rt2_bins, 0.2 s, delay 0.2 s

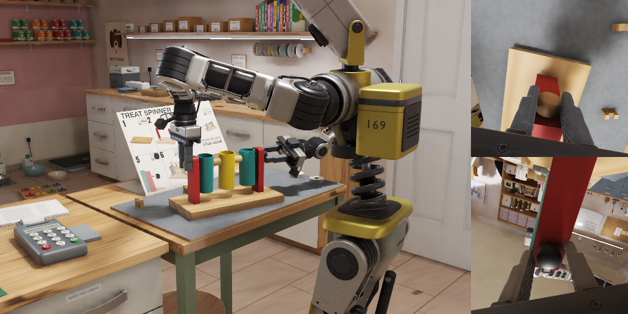R 359 -111 1009, 42 91 1, -80 38 -46, 37. L 476 136 1011, 1 0 -100, 90 -43 1, 27. Base. Camera -492 1272 1390, 56 -80 -23, -82 -57 -1

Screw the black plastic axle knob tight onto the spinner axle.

0 128 128 127 93 54 133 168 128 128 128 128 128 128 255 128 128 128
